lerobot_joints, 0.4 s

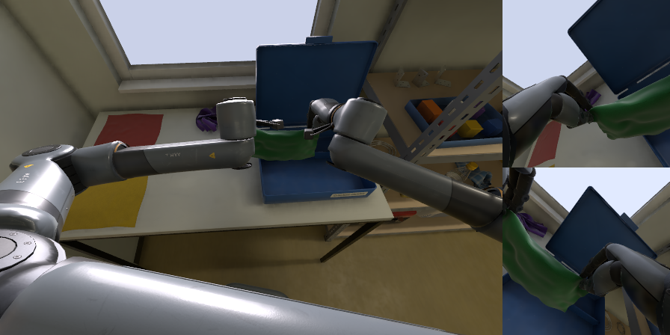R joints 42 57 -59 121 20 -62 63, 586 -88 1026, 22 3 -98, 94 27 22, 0, tips 16 39 124, 24 53 125, 6 50 125, -13 48 121. L joints 41 50 -61 123 10 -93 89, 561 120 1022, 20 7 -98, -94 -28 -21, 0, tips 16 -38 125, 24 -54 125, 6 -52 127, -13 -48 121. Torso joints 735. Base. Head 10 56. Camera 121 12 1478, 55 10 -83, 17 -99 0
{"right_j1.pos": 42.1, "right_j2.pos": 56.6, "right_j3.pos": -58.5, "right_j4.pos": 121.1, "right_j5.pos": 20.2, "right_j6.pos": -62.4, "right_j7.pos": 63.1, "right_grip.pos": 0, "right_thumb_x.pos": 16.3, "right_thumb_y.pos": 39.4, "right_thumb_z.pos": 123.8, "right_index_x.pos": 24.0, "right_index_y.pos": 52.7, "right_index_z.pos": 124.6, "right_middle_x.pos": 5.6, "right_middle_y.pos": 49.8, "right_middle_z.pos": 125.0, "right_ring_x.pos": -12.6, "right_ring_y.pos": 48.0, "right_ring_z.pos": 121.3, "left_j1.pos": 41.5, "left_j2.pos": 49.7, "left_j3.pos": -60.9, "left_j4.pos": 122.7, "left_j5.pos": 10.3, "left_j6.pos": -92.6, "left_j7.pos": 89.3, "left_grip.pos": 0, "left_thumb_x.pos": 15.8, "left_thumb_y.pos": -38.2, "left_thumb_z.pos": 124.5, "left_index_x.pos": 24.1, "left_index_y.pos": -54.5, "left_index_z.pos": 125.4, "left_middle_x.pos": 5.6, "left_middle_y.pos": -51.8, "left_middle_z.pos": 126.6, "left_ring_x.pos": -12.6, "left_ring_y.pos": -47.8, "left_ring_z.pos": 121.1, "t1.pos": 735.4, "forward.pos": 0.0, "left.pos": 0.0, "turn_left.pos": 0.0, "pan.pos": 9.9, "tilt.pos": 56.0}

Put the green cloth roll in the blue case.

{"right_j1.pos": 42.0, "right_j2.pos": 58.9, "right_j3.pos": -56.6, "right_j4.pos": 115.7, "right_j5.pos": 23.3, "right_j6.pos": -54.0, "right_j7.pos": 58.6, "right_grip.pos": 0, "right_thumb_x.pos": 20.3, "right_thumb_y.pos": 66.3, "right_thumb_z.pos": 111.6, "right_index_x.pos": 23.2, "right_index_y.pos": 37.5, "right_index_z.pos": 117.8, "right_middle_x.pos": 5.6, "right_middle_y.pos": 41.0, "right_middle_z.pos": 120.4, "right_ring_x.pos": -12.7, "right_ring_y.pos": 48.3, "right_ring_z.pos": 121.3, "left_j1.pos": 46.9, "left_j2.pos": 42.9, "left_j3.pos": -63.6, "left_j4.pos": 114.1, "left_j5.pos": 9.4, "left_j6.pos": -93.2, "left_j7.pos": 90.7, "left_grip.pos": 0, "left_thumb_x.pos": 20.7, "left_thumb_y.pos": -68.8, "left_thumb_z.pos": 111.4, "left_index_x.pos": 23.2, "left_index_y.pos": -38.1, "left_index_z.pos": 117.7, "left_middle_x.pos": 5.6, "left_middle_y.pos": -39.8, "left_middle_z.pos": 120.0, "left_ring_x.pos": -13.1, "left_ring_y.pos": -48.4, "left_ring_z.pos": 121.1, "t1.pos": 735.6, "forward.pos": 0.0, "left.pos": 0.0, "turn_left.pos": 0.0, "pan.pos": 9.9, "tilt.pos": 56.1}
